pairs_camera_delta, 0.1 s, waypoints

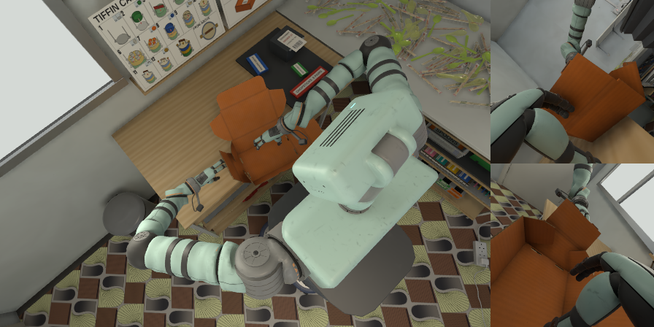R 90 -71 1001, 0 35 94, -98 16 -6, 72, tips 13 -3 104, 18 82 105, 4 82 105. L -91 30 1011, 57 -19 80, -48 71 51, 71, tips 13 2 105, 18 -81 105, 3 -81 105. Base. Camera 1764, -9 -35 -93

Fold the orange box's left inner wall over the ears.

R: position x=+4 y=-5 z=+44 rotation rx=-0.5 ry=+1.0 rz=-8.9 grip=+1 thumb thumb_x=+0 thumb_y=+0 thumb_z=+0 index index_x=+0 index_y=+1 index_z=+0 middle middle_x=+0 middle_y=+1 middle_z=+0 | L: position x=-1 y=+0 z=+0 rotation rx=+0.0 ry=+0.1 rz=+0.0 grip=-1 thumb thumb_x=+0 thumb_y=+0 thumb_z=+0 index index_x=-1 index_y=-1 index_z=+0 middle middle_x=+0 middle_y=+0 middle_z=+0 | base forward=+0 left=+0 turn_left=+0.0
